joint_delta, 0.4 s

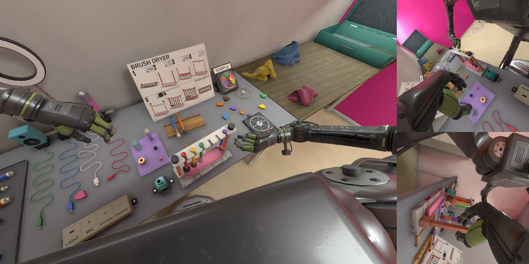R joints 35 90 -80 109 0 56 -22, 316 -260 143, 68 63 -37, -61 77 19, 19, tips 15 30 124, 24 64 125, 7 64 125, -10 40 66, -21 39 59. L joints 106 69 -99 113 128 -71 -58, 369 220 282, 0 -1 -100, 11 99 -1, 42, tips 15 -18 124, 24 -75 125, 6 -76 126, -10 -40 66, -22 -39 59. Torso joints 449. Base. Head -16 56. Camera 89 -20 626, 53 -15 -83, -27 -96 0

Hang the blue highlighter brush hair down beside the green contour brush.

R588394555389320457873499t500500500i500500500m500500500r500500500l500500500 L500500500500500500500499t500500500i500500500m500500500r500500500l500500500 B500500500
